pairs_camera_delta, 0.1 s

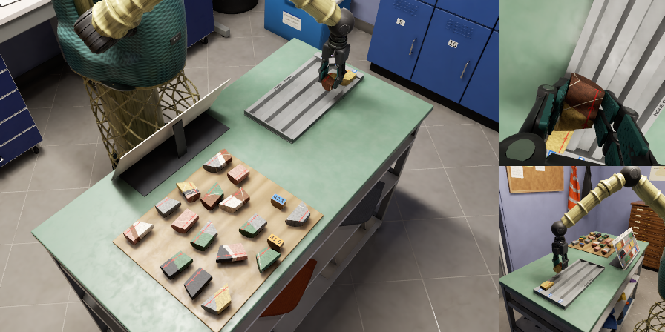R 295 -318 1701, -1 64 77, -82 -44 36, 47. Base. Camera 1210, 0 -64 -77

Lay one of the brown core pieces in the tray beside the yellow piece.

position x=+28 y=-17 z=+29 rotation rx=+0.5 ry=+3.9 rz=+3.9 grip=-8 | base forward=+0 left=+0 turn_left=+0.0
